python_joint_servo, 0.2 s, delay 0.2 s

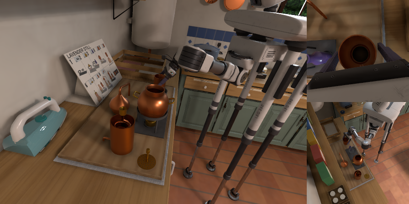R joints -14 107 92 142 115 86 -110, 521 -304 76, 53 -22 -82, -38 -92 0, 110. Torso joints 668. Base. Camera 1006 590 524, -39 -76 -52, -91 39 11
arm.servo_j([-0.242, 1.869, 1.600, 2.473, 1.999, 1.499, -1.913])
arm.gripper.move(0.110)
torso.move(0.668)
base.move(0.000, 0.000, 0.000)

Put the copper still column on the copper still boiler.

arm.servo_j([-0.241, 1.865, 1.609, 2.470, 2.008, 1.495, -1.912])
arm.gripper.move(0.070)
